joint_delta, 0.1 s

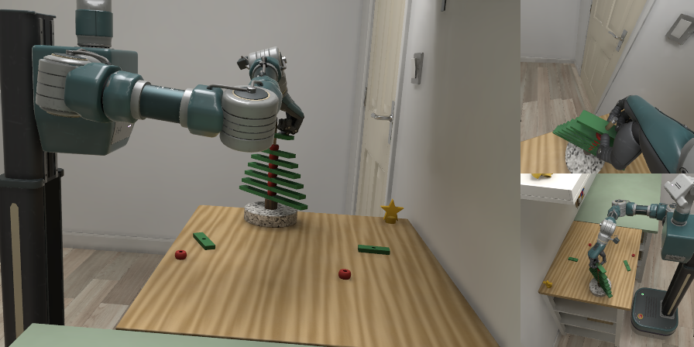R joints 83 10 -73 103 68 -71 53, 438 224 219, -19 19 -96, 71 70 0, 10, tips 17 29 107, 18 63 108, 7 44 68, -10 42 60, -22 41 55. Torso joints 628. Base. Camera 470 -1115 409, -5 98 -21, 100 6 5

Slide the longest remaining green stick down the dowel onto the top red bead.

R483504489507481510503497t500501499i501497498m500500500r500500500l500500500 B500500500
